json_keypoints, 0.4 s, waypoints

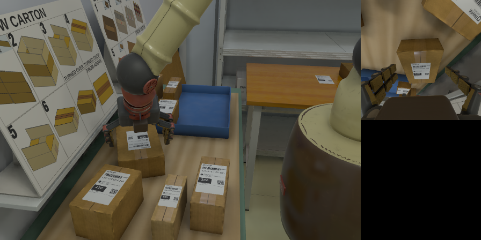R 597 10 100, 16 -48 -86, 95 31 0, 132. Camera 409 708 542, 10 -88 -47, -99 -10 -1
{"arm": {"points": [578.2, 67.6, 203.5, 525.0, -14.0, 100.1, 669.3, 33.5, 99.9]}}

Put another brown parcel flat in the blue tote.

{"arm": {"points": [583.5, 53.0, 177.8, 530.4, -28.8, 74.5, 674.6, 19.1, 74.3]}}
